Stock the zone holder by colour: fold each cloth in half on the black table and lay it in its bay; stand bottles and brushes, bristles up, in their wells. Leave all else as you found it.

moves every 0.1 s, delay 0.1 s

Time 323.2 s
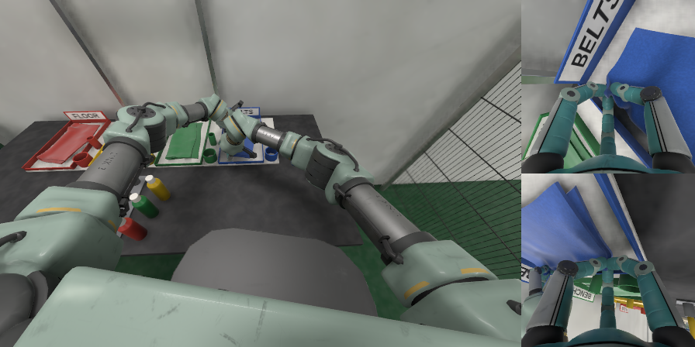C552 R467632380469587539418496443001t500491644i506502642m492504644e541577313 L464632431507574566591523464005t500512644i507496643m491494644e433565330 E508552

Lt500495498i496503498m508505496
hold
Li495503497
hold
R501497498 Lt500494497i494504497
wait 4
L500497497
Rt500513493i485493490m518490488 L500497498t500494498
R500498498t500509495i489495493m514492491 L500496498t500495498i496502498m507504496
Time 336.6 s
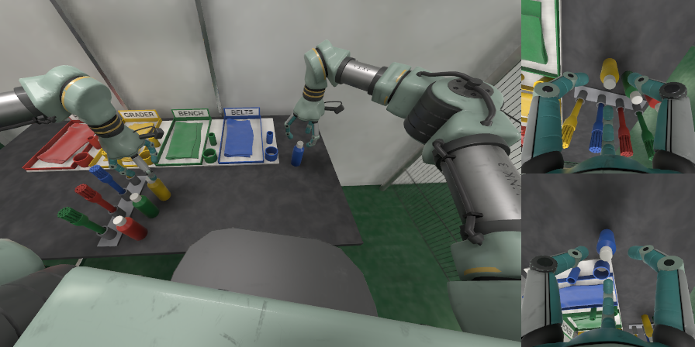C552 R539603372500600500441500419066t500459647i536520646m465521647e582543314 L414603332501600501574500433066t500541646i535480647m465480647e366538279 E508552

L500499497
hold
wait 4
L500499500
hold
hold
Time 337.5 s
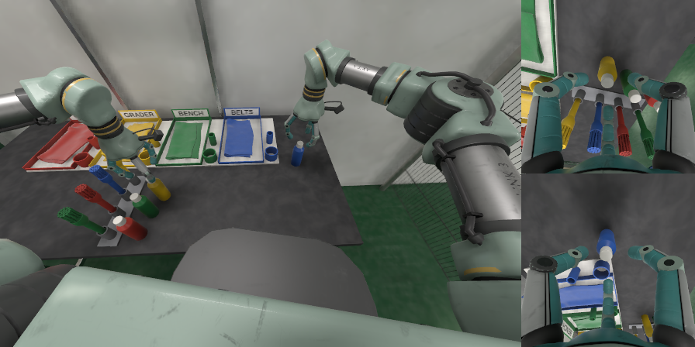C552 R539603372500600500441500419066t500459647i536520646m465521647e581543314 L413603331500600500574500433066t500541646i535480647m464480647e366538279 E508552

hold
R501502499 L501502499
R501506500 L500506499
R501511500 L500510499
R501514500i499500500 L499513499
R501516500 L500515499
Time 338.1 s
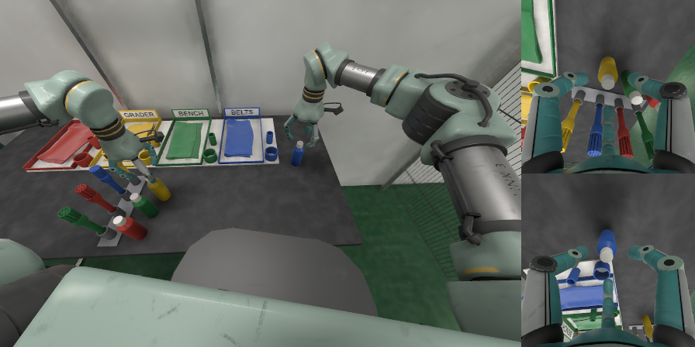C552 R539606372499600500441500419066t500459647i536520646m465521647e581545315 L413606331500600500574500433066t500541646i535480647m464480647e366539279 E508552

R501518499t500501500m501499500 L500518499i499500500m501500500
R501521499i499499500 L501521499t500496499i494503499m506503499
R501524498 L501523499t500498500i499501500m502501500
R501524498t500505499i495497499m506497499 L501524499t500496499i495503499m505503499
R501524498t500501500i499500500m501500500 L500523499t500501500i500500501m500500501
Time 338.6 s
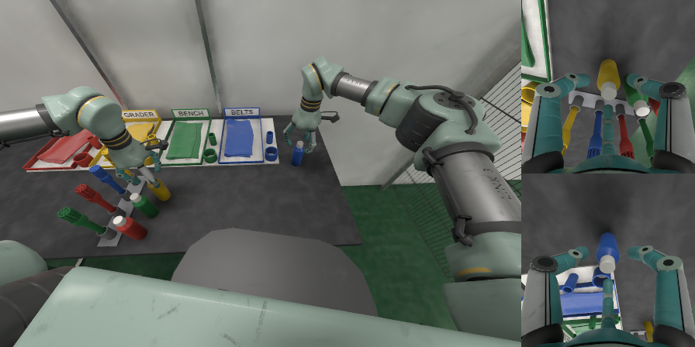C552 R539614372500600500441500419064t500460647i534520646m466520647e581550315 L413614332500600500574500433060t500539646i532481646m468481646e367542280 E508552

R501520499t500504499i496497499m505497499 L500520498t500500501i501499500m499499500
R500517498t500499500i501500500m499501500 L500516498
R500510499 L501510498e500507502
R501505498i502501501
hold
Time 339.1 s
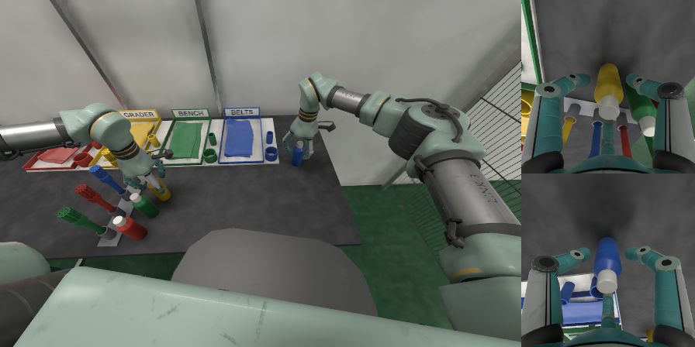C552 R539621372500600500441500419059t500462646i532518646m468519646e580554315 L413622331500600500574500433061t500538647i533481646m467481646e367545281 E508552

Rt500503500i497499500m503498500 Lt500495499i497502500m503502500
Rt500504500i496498500 Lt500494499i496502500
Rt500504500i496498500m503497500 Li496502500m504502500
Rt500504500i496498500m503498500 Lt500496500i496502500m504502500
Rt500504500i496498500m503498500 Lt500496500i496502500m503502500
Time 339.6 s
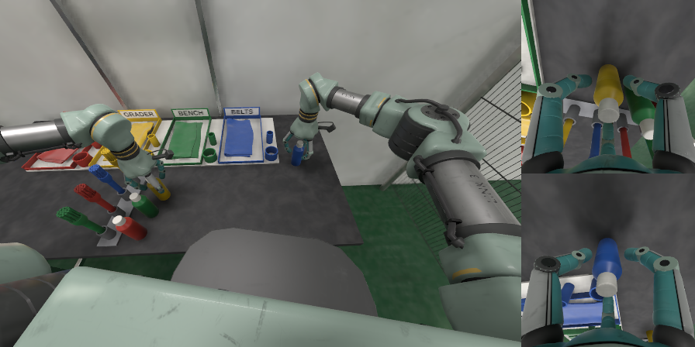C552 R539621372500600500441500419052t500466646i530517646m471517646e581554315 L413622331500600500574500433052t500533646i530483646m470482646e367545281 E508552

Rt500504500i496498500m504498500 Li496502500m503502500
Rt500504500i496498500 Lt500496500i497502500m503502500
Rt500504500i496498500m504498500 Lt500496500i497502500m503502500
Rt500504500i496498500 Lt500496500i497502500m503502500
Rt500504500i496497500m501500500 Lt500501500i497502500m503502500
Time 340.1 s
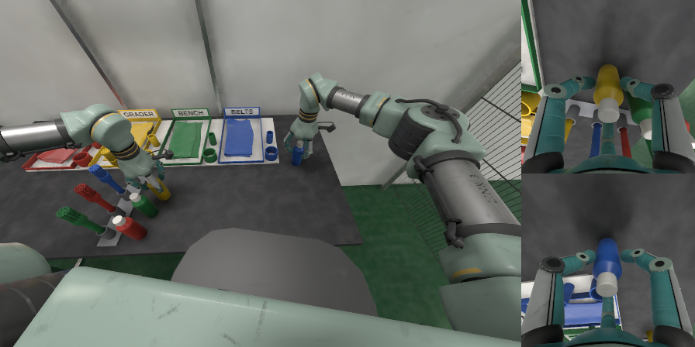C552 R539621372500600500441500419041t500472646i524514646m475515646e581554315 L413622331500600500574500433041t500527646i525486646m475485646e367545281 E508552

Rt500499500i496497500m499500500 Li497502500m499500500
Rt500501500i500499500m501499500 Lt500499500i500501500m500501500
Rt500506498i494496497m508495497 Lt500493499i494503498m507504498
Rt500511496i490494495m513493495 Lt500488497i488507495m514508495
Ri489494495m512493495 Lt500488496i486508494m515508494
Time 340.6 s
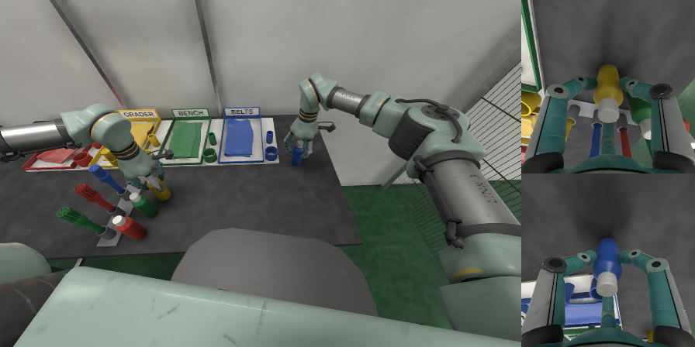C552 R539622372500600500441500419037t500473646i521512646m476514646e581554315 L413622331500600500574500433037t500526647i522487646m476486646e367545281 E508552

Rt500509497 Lt500492496i489506495m511506495
Lt500492497
Rt500509497i489494495m512492495
Lm510506496
Rt500510497i488494495
Rm513492495
R501496499t500510496 L501496499
R500491499i487493494m514491494 L501492499
R500486499t500511496 L501488500
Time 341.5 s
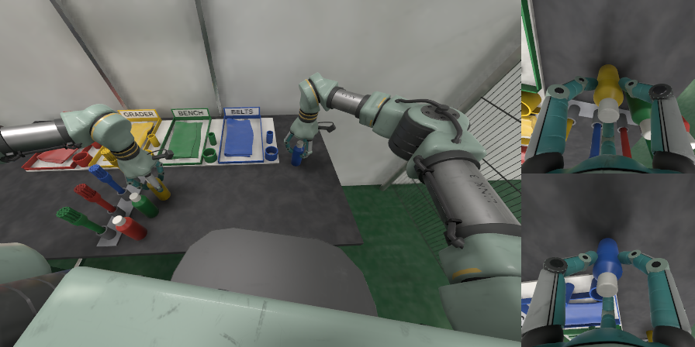C552 R539621372500600500441500419036t500474646i521512646m476514646e581554315 L413622331500600500574500433037t500526646i522487646m476486646e367544281 E508552

R500482498 L501484500
R500479498i486492494 L501482501
R499478498t500512495i485492493m516490493 L501480501t500490497m512506496
R499479499 L501480505t500489496i488507495m513507495
R498481499 L501480509t500488495i486508494m515508494
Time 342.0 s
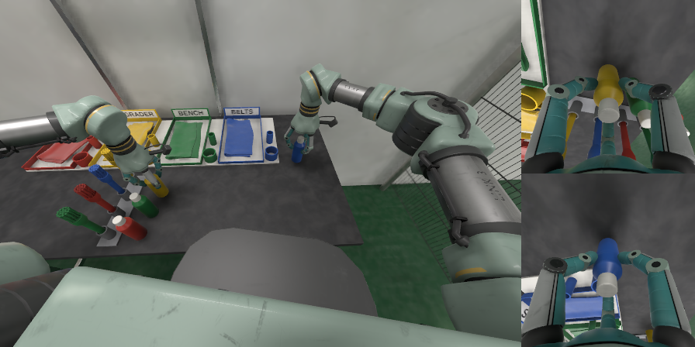C552 R539615372500600500441500420036t500474646i521512646m476514646e581549315 L413616332500600500574500433037t500526646i522487646m476486646e367543280 E508552

R497482500 L500480518t500488495i485509493m516509493
R495484500 L500479526
R492485501 L499479534
R489486502 L499480540
R485487503 L498483542
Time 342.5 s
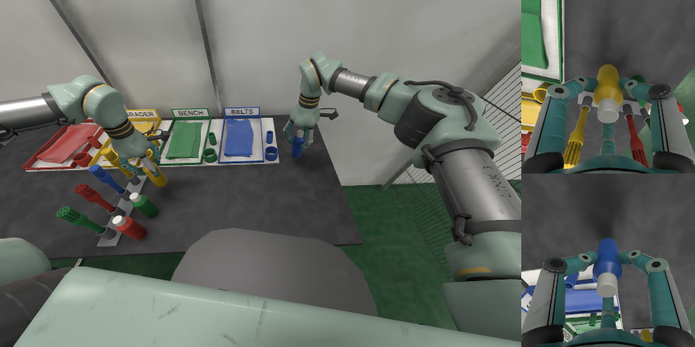C552 R536608373500600500441500419036t500474646i521512646m476514646e578546316 L413608341500600500574500433036t500525646i522487646m476486646e371538287 E508552

R482488503 L498486541
R481490504 L496490538
R480492504 L494493535
R481494504 L489496532
R481497504 L482497531
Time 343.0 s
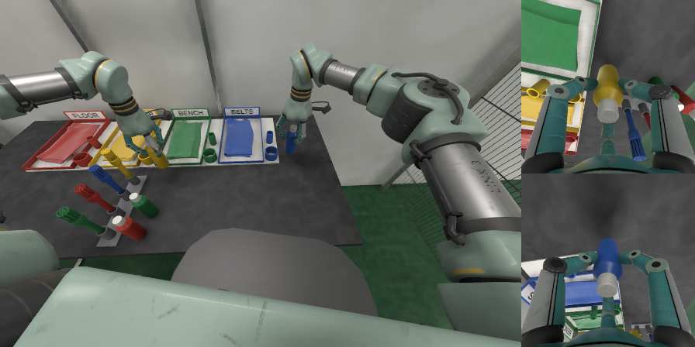C552 R529605375500600500441500419036t500474646i521512646m476514646e569544317 L411604358500600499574499433036t500525646i522487646m476486646e378535297 E508552

R481499504 L477498529
R480501504 L472498528501500501500
R480502504 L471498524
R480503503 L471499519
R481503503 L473499513
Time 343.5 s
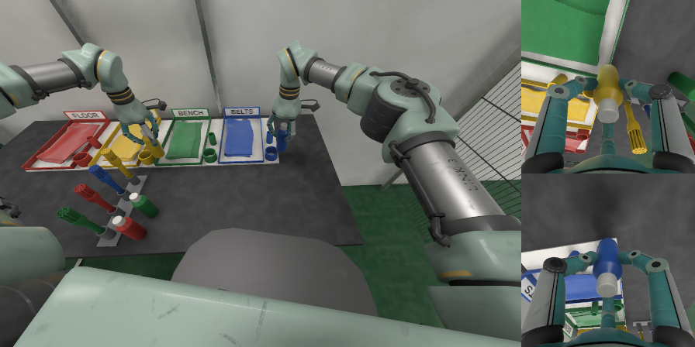C552 R521605377500600500441500419036t500474646i521512646m476514646e559545318 L401605369500600499574500433036t500525646i522487646m476486646e382536302 E508552

R482503503 L475499508
R484503502 L476501504
R487503501 L476502502
R491503499 L477504501
L478504501
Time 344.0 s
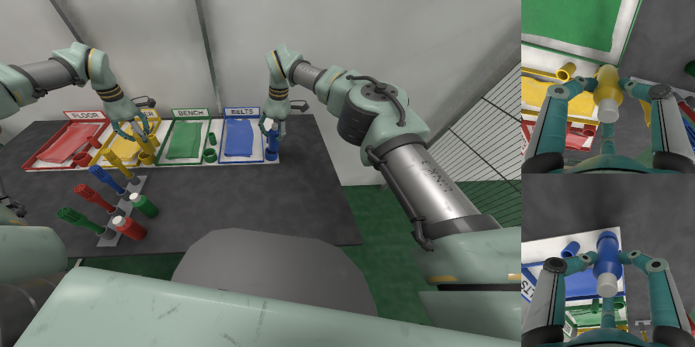C552 R514607380500600500441500419036t500474646i521512646m476514646e549546318 L390606373500600500574500433036t500525646i522487646m476486646e383537302 E508552

L481504500
L484503500
R502498497 L489502499
hold
hold
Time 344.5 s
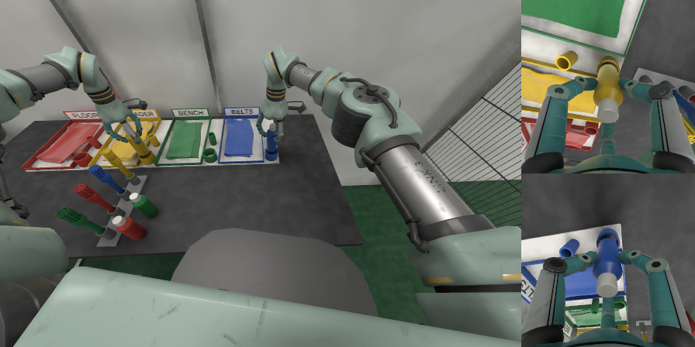C552 R513608380500600500441500419036t500474646i521512646m476514646e548547317 L383608374500600500574500433036t500525646i522487646m476486646e383539303 E508552

hold
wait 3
R502498496
L502497497
hold
hold
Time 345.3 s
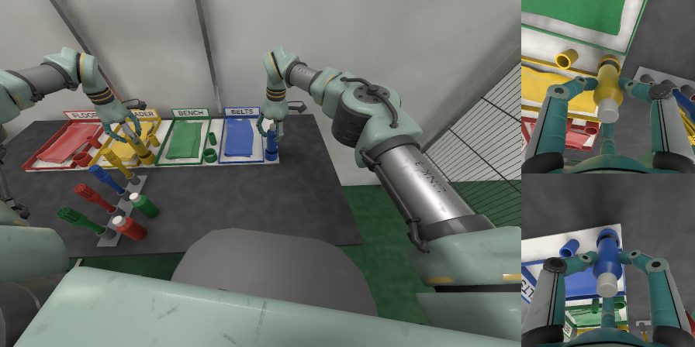C552 R513608380500600500441500419036t500474646i521512646m476514646e549547317 L383608374500600500574500433036t500525646i522487646m476486646e383539303 E508552

hold
R501499496
hold
R501500496 L501499498
R501501497 L501501498
R501503497 L501503498
R501505496 L501505499
